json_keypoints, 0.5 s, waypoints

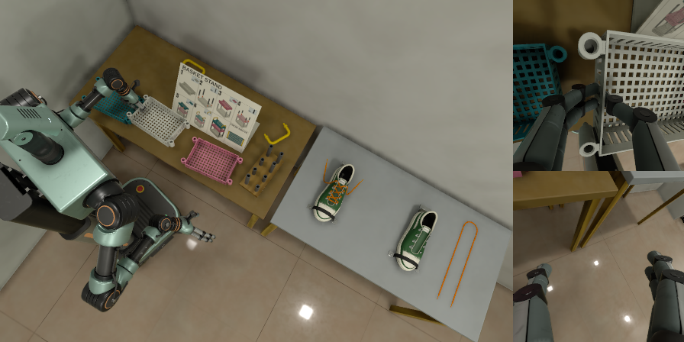R 246 -392 73, 51 -45 -73, -19 -89 41, 126, tips 0 -75 146, 12 74 147, -12 74 147. L 410 230 97, 12 -24 -96, 20 -94 26, 0, tips 0 8 145, 12 -6 146, -12 -7 146. Base. Camera 182 -588 1607, 26 13 -96, 70 -70 9
{"right": {"points": [184.2, -337.9, 161.1, 259.8, -326.7, 43.2, 231.4, -456.9, 103.3], "thumb": [0.0, -74.9, 145.6], "index": [11.5, 73.6, 146.7], "middle": [-11.5, 73.6, 146.7]}, "left": {"points": [396.5, 259.2, 213.1, 412.5, 220.8, 100.1, 408.5, 239.6, 94.9], "thumb": [0.0, 7.5, 144.7], "index": [11.5, -6.5, 145.8], "middle": [-11.5, -7.0, 145.9]}, "base": [0.0, 0.0, 0.000]}

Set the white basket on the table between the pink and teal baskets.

{"right": {"points": [183.8, -337.9, 161.1, 259.7, -326.7, 43.4, 231.2, -456.8, 103.3]}, "left": {"points": [373.5, 236.1, 159.3, 398.9, 202.8, 46.4, 393.9, 221.5, 41.5], "thumb": [0.0, -20.3, 126.3], "index": [11.5, 14.9, 134.3], "middle": [-11.5, 15.3, 134.3]}, "base": [0.0, -0.1, 0.000]}
